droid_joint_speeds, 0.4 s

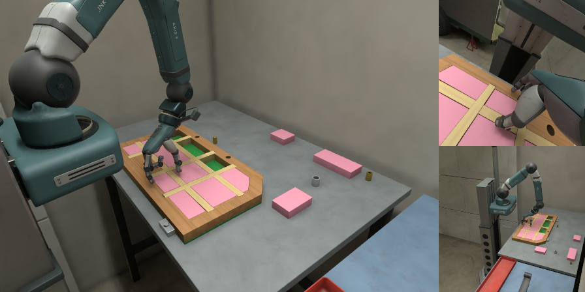R joints -11 42 130 45 -154, 282 15 58, 0 -27 -96, -99 16 -4, 45, tips 15 6 124, 15 88 125, 7 44 73. Torso joints 745. Base. Camera -65 -625 524, 58 66 -48, 74 -67 -5

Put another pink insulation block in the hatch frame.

[0.13, -0.26, -0.27, 0.02, 1.10, 0.50, 0.000, 0.000, 0.000, 0.000, 0.000, 0.000, 0.000, -0.001, 0.002, -0.001, 0.000, 0.000, 0.000]
